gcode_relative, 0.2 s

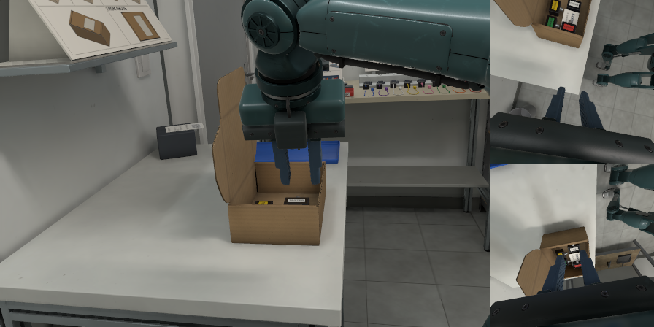R 511 -189 192, 0 42 -91, -100 -2 -1, 26. L 475 292 194, 0 -42 -91, -100 -1 1, 26. Base. Camera 416 832 387, 22 -93 -31, -98 -20 -8

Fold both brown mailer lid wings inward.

T1 G91 G1 X42.3 Y-4.5 Z-4.8 A1.7 B0.0 C-0.1 S26.1
T2 G91 G1 X39.0 Y-22.7 Z-4.6 A-1.4 B0.0 C0.0 S26.0
